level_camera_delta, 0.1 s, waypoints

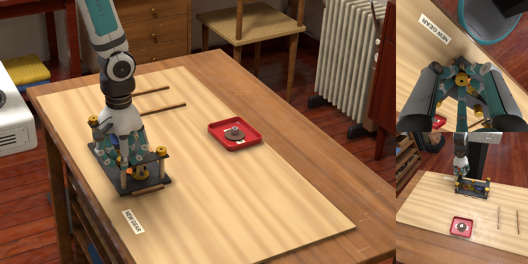R -168 881 1294, 0 100 0, -24 1 97, 35, tips 0 -25 146, 24 -8 146, 15 20 146, -15 21 147, -24 -7 146. Base. Camera 1748, 1 53 85, 100 -1 0

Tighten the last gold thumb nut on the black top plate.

R500499500500433500490t500506500i495501500m497496500r504495500l505501500 B500500500
